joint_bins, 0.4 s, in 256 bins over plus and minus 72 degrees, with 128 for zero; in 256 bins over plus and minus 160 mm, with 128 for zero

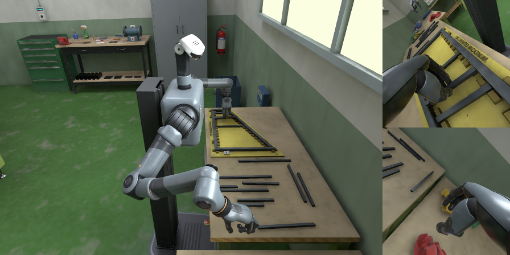R joints -37 35 54 133 79 -82 -21, 300 -518 177, 5 1 -100, 98 18 5, 41, tips 17 18 124, 26 76 125, 6 76 125, -13 41 66. L joints -40 63 32 98 112 -92 -106, 252 536 44, 6 -6 -100, -7 100 -6, 5, tips 16 -35 123, 24 -57 124, 6 -57 124, -14 -43 57. Torso joints 706. Base. Camera 231 -1091 909, -12 85 -51, 99 12 -4

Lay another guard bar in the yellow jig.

128 128 128 128 128 128 128 110 128 128 128 128 128 128 128 128 128 128 128 128 132 130 123 123 127 126 128 0 128 128 128 128 128 128 128 128 128 128 128 128 128 128 128 128
